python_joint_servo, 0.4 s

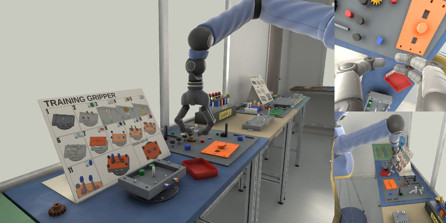R joints 119 30 -122 125 -63 11 -17, 618 -115 86, 0 0 -100, -95 -30 0, 20, tips 0 -22 158, 15 20 160, -15 20 160. Torso joints 663. Base. Camera 185 647 342, 59 -79 -19, -80 -60 -1
arm.servo_j([2.072, 0.526, -2.122, 2.174, -1.107, 0.193, -0.298])
arm.gripper.move(0.020)
arm.move_thumb(0.000, -0.022, 0.158)
arm.move_index(0.015, 0.020, 0.160)
arm.move_middle(-0.015, 0.020, 0.160)
torso.move(0.663)
base.move(0.000, 0.000, 0.000)

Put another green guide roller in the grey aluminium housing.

arm.servo_j([2.106, 0.702, -2.194, 2.180, -1.141, 0.173, -0.943])
arm.move_middle(-0.015, 0.021, 0.160)
